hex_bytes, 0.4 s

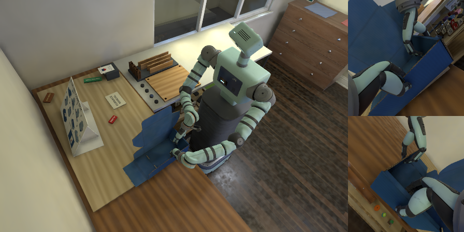R 141 1195 715, 6 100 6, -76 8 -64, 34, tips 13 18 104, 17 63 105, 4 65 105. L 110 1181 589, -7 99 8, 64 11 -76, 0, tips 12 -37 101, 17 -45 103, 1 -46 105. Base. Camera 2050, 7 79 61, 100 -9 0

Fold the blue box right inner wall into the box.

8007C881A971811808B9F80083C8008007CD7FE8007DF8017FC804801800800800FFF800800800800800800800800800800800800
